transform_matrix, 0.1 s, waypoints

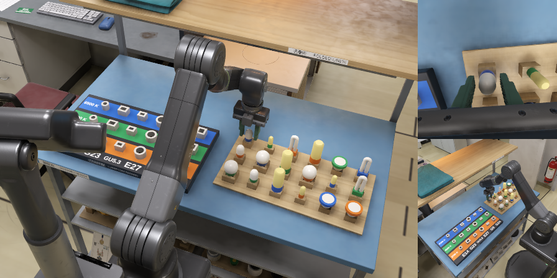R 665 -73 916, 0 0 -100, -4 -100 0, 40. Base. Camera -411 -335 1997, 66 25 -71, 36 -93 1
matrix: 0.999 -0.044 0.003 0.665 -0.044 -0.999 0.003 -0.073 0.003 -0.003 -1.000 0.916; gripper: 0.040
base: 0.000 0.000 0.000

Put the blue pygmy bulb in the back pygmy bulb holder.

matrix: 0.999 -0.044 0.004 0.665 -0.044 -0.999 0.003 -0.073 0.003 -0.003 -1.000 0.914; gripper: 0.000
